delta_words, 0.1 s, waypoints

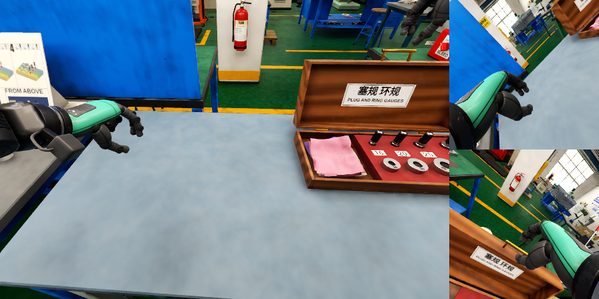R 464 140 547, 0 97 23, 3 -23 97, 30, tips 15 25 125, 24 70 126, 6 69 126, -10 41 66, -22 39 59. L -215 289 332, 13 94 32, -38 34 -86, 29, tips 15 -25 124, 24 -69 125, 6 -69 125, -10 -41 66, -22 -40 59. Base. Head 4 36. Camera 442, -1 70 72, 100 1 0

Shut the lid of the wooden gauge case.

R right 2 down 4 away 12 tipaway 1 cw 1 tipright 1 open 1t500499499i499500500m500500500r500500499l501499500 L left 1 down 1 tipaway 0 open 1t500500500i500500500r500500500l500500500 B500500500 E499499
